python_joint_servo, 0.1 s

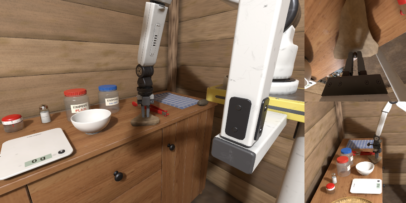R joints -3 47 115 1 18 34, 493 23 47, 0 0 -100, -52 -85 0, 10. Camera 9 393 287, 73 -62 -29, -65 -76 -1
arm.servo_j([-0.058, 0.825, 2.007, 0.012, 0.307, 0.598])
arm.gripper.move(0.010)

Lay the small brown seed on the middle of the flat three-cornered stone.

arm.servo_j([-0.058, 0.853, 1.997, 0.010, 0.290, 0.597])
arm.gripper.move(0.008)
